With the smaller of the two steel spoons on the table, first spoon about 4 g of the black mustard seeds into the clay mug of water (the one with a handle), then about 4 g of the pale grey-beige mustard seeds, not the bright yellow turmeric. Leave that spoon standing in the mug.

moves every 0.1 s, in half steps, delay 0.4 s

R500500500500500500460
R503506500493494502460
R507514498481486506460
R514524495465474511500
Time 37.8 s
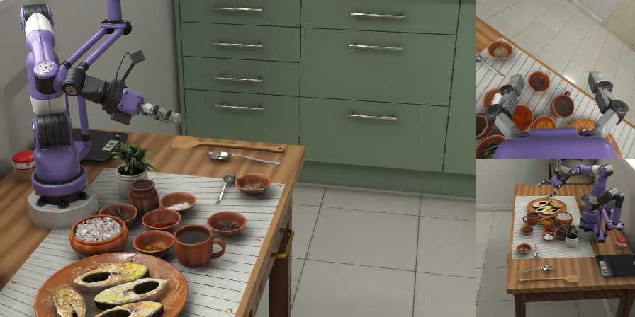C526 R464652614589544510528462412082

R520536493445460517500
R525546496434448519460
R530552500429438520474
R533554502429430520500
R532554506430426518500
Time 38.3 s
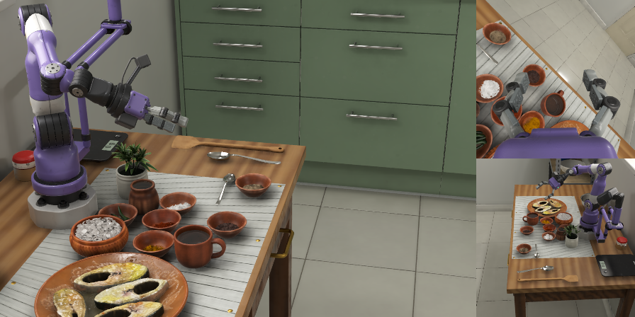C526 R467657613583554514548444433050

R533552512434422516500
R534550518438420517500
R534550525441418516500
R532548531444414516500
R530546537449412515500
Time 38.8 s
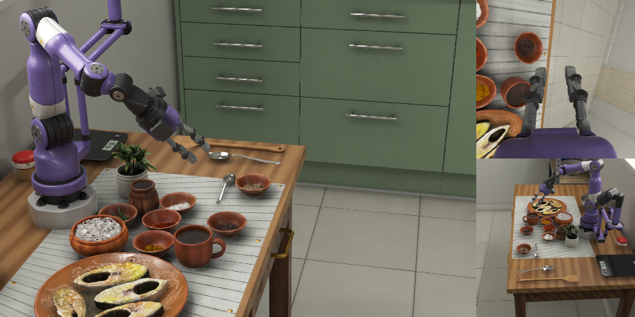C526 R476672614560578518576438520026

R526544542454410516500
R525542548455408517500
R523542554460406518500
R517540562463406520500
R512538568466406520500
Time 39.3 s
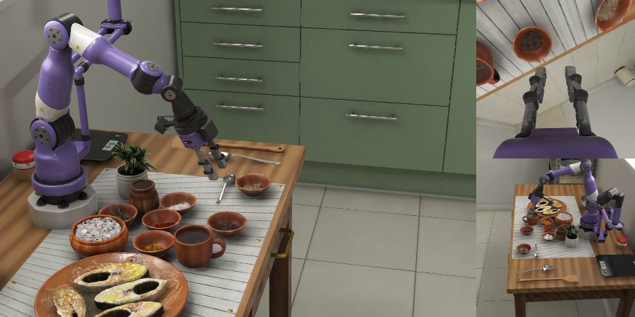C526 R484684622535593513540473588026

R506536574469404522500
R501536577474404526500
R492534578478408526500
R485530578482414524500
R484524565486430519500
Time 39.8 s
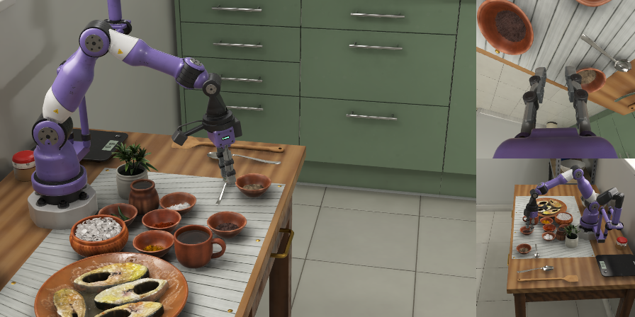C526 R489696641509600496447508584026

R487516545491452516500
R492508524496474509500
R496504509500490503500
hold
hold
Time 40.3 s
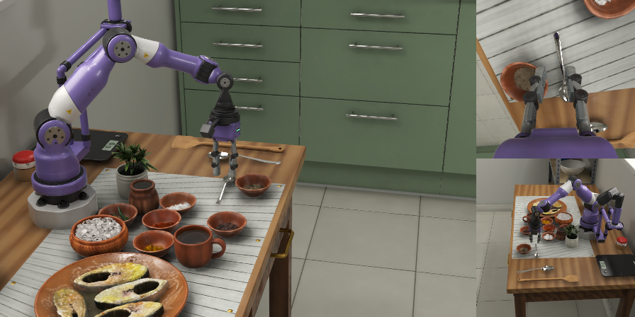C526 R486703659496598480404501528026

R503500500500500500500
hold
R500502497500500500490
R498512493
R498524489500498500500
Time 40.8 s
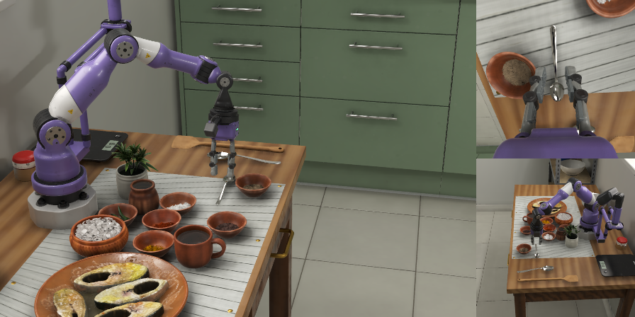C526 R485704660495598480403500523026

R499532492
R500532497
R500530500
R500524500
R500518500
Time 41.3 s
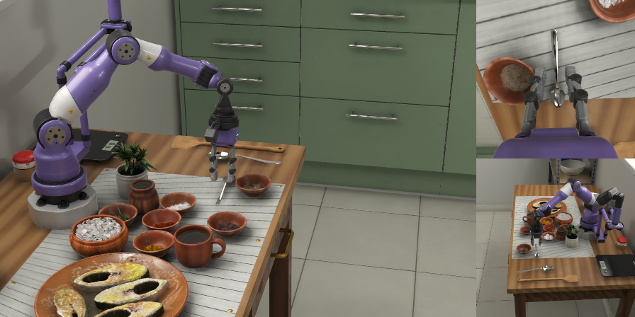C526 R485709659495598480403500522020

R500512500
R500506500
R500504500
R500502500500500500484
hold
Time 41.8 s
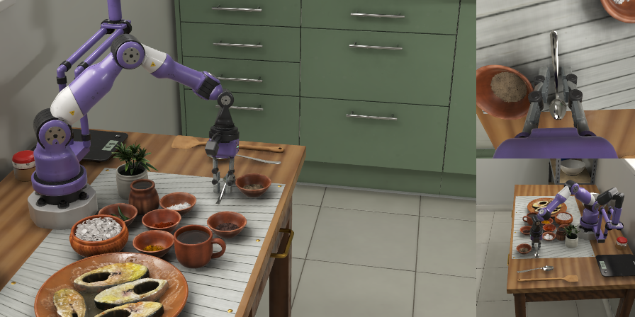C526 R485715659495598480403500522016

hold
hold
hold
hold
hold
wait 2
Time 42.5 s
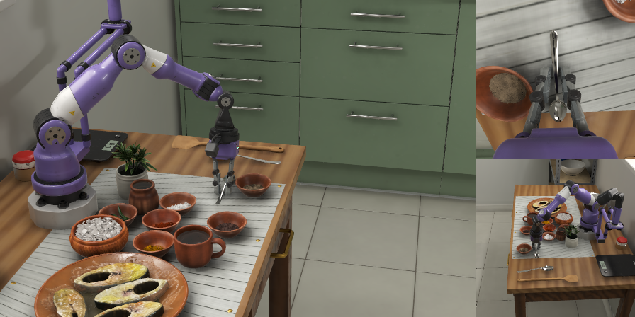C526 R485715659495598480403500522006

hold
R500492500
R500482500
R497462500
R494448501500502500500
R492462494499514502500
R486484485496528502500
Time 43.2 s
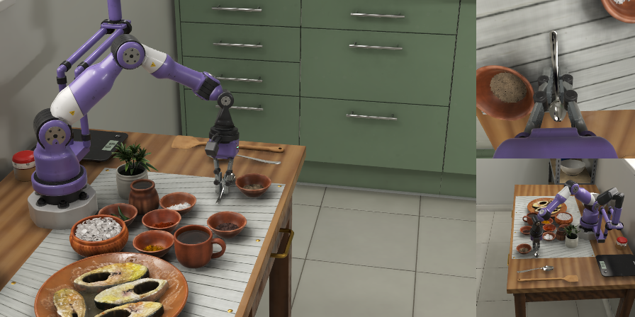C526 R485713659495598480403500522006

R478490476494550505500
R472488470494568508500
R470486470496580509500
R472488474497586508500
R478488479499584509500
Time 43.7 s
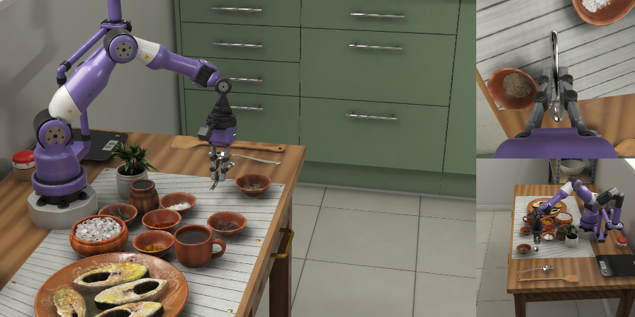C526 R482705656489597479410499543006

R485490484500578507500
R491490486501570506500
R497490488501564506500
R501490491501560506500
R503490492502558507500
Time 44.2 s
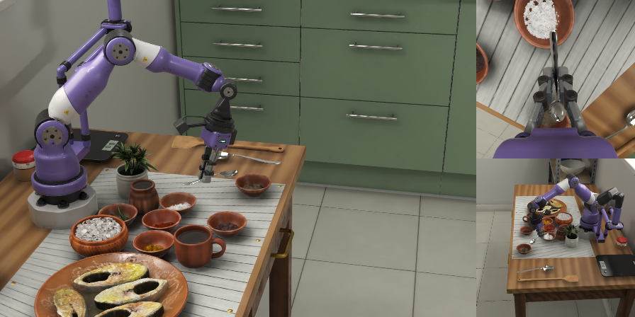C526 R475701649470595494466495594006

R504492491504556505500
R507492490504556505500
R513492489505556506500
R517492487506558505500
R520488483511566505500
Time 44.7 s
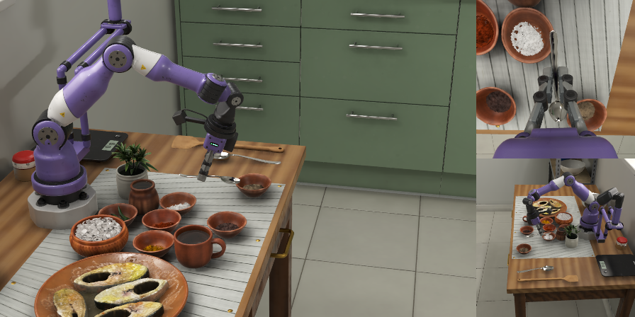C526 R475699646467594514522493597006

R525486479512576507500
R531484471518584506500
R537482463522586504500
R540480460523582502500
R535482459521572498500
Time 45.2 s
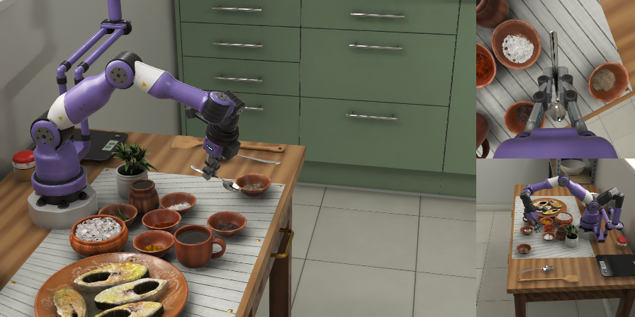C526 R480696642479590538574489566006

R526486464518554496500
R515490476514534495500
R508494489508516496500
hold
R500500500
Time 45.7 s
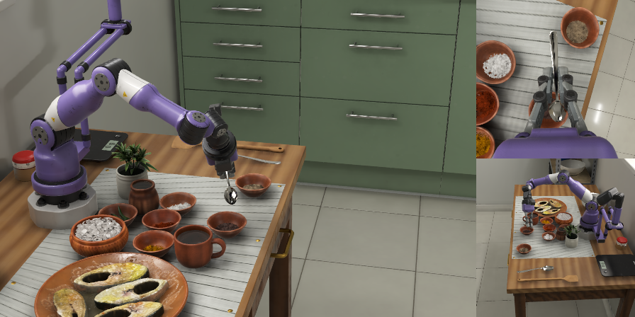C526 R489691631514579560599483500006

hold
R498504499504502498500
R498516489534508488500
R498530479560516479500
R499538487543512485500
R504540501515504493500
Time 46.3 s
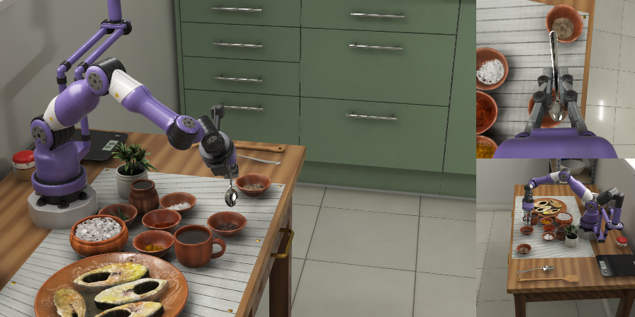C526 R491690630520576562598481492006

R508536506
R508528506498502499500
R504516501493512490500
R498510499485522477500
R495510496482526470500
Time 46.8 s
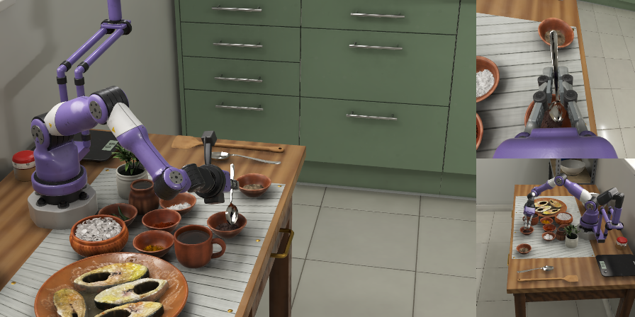C526 R491699628533551579594475477006

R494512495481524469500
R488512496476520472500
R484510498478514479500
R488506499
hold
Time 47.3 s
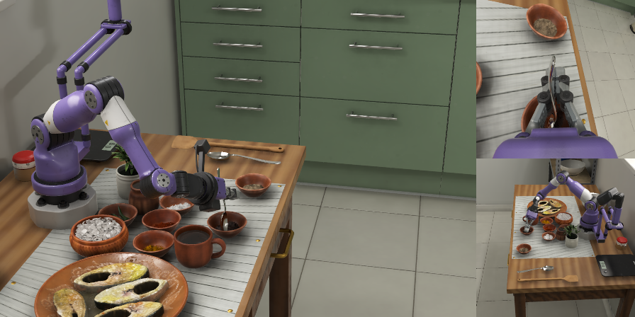C526 R491703628554551567583456466000

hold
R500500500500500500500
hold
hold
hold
